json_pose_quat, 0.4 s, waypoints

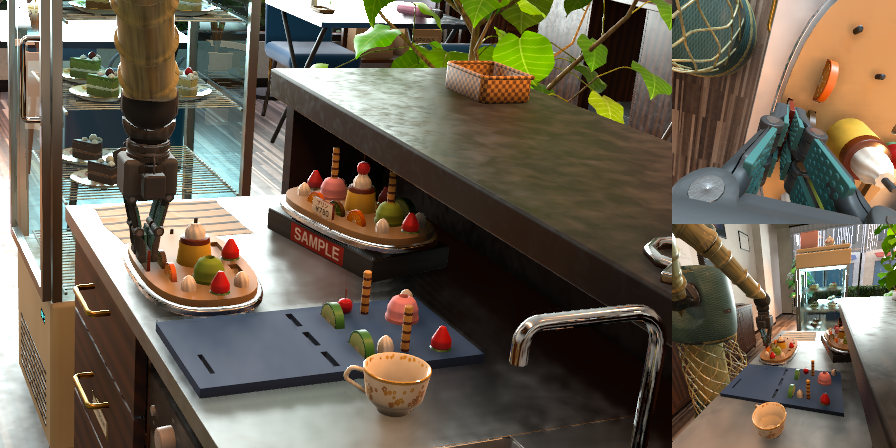R 534 -50 61, -1 4 -100, 98 21 0, 4. Base. Camera 466 -1687 657, 21 93 -31, 98 -19 8
{"arm": {"position": [0.534, -0.050, 0.061], "rotation": [0.016, -0.627, -0.779, -0.013], "gripper": 0.004}, "base": [0.000, 0.000, 0.000]}

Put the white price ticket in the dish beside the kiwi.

{"arm": {"position": [0.532, -0.050, 0.059], "rotation": [0.016, -0.627, -0.778, -0.011], "gripper": 0.000}}
